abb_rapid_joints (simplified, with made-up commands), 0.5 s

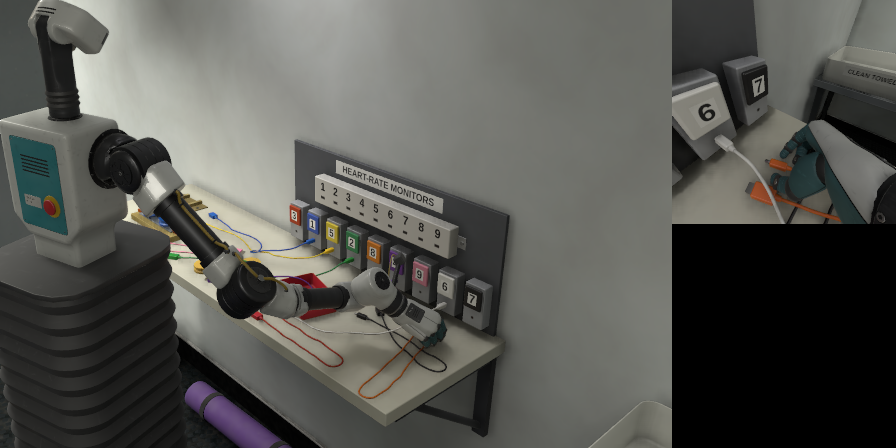R joints 0 45 65 4 -41 109, 415 -682 876, 53 -1 -85, -1 -100 0, 13, tips 15 27 125, 15 67 126, 6 44 74, -10 40 66, -21 39 60. Torso joints 445. Base. Camera -994 -1232 1829, 79 46 -41, 51 -86 1
MoveAbsJ [0.0,45.2,65.2,4.0,-40.6,109.5], v10, fine, tool0;
g_MoveTo 13.5;
Set_thumb [14.9,26.8,124.7];
Set_index [15.3,66.9,125.6];
Set_middle [6.1,43.5,74.2];
Set_ring [-9.8,40.5,66.0];
Set_little [-20.9,39.5,59.6];
Set_torso [444.6];
Set_base [0.0,0.0,0.0];

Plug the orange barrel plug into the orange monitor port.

MoveAbsJ [0.1,45.1,65.1,3.8,-40.8,109.9], v10, fine, tool0;
g_MoveTo 3.5;
Set_thumb [15.3,32.9,124.6];
Set_index [15.3,59.9,125.7];
Set_middle [5.7,43.6,73.7];
Set_ring [-9.8,40.5,65.6];
Set_little [-20.7,39.5,59.7];
Set_base [-0.1,0.0,0.0];
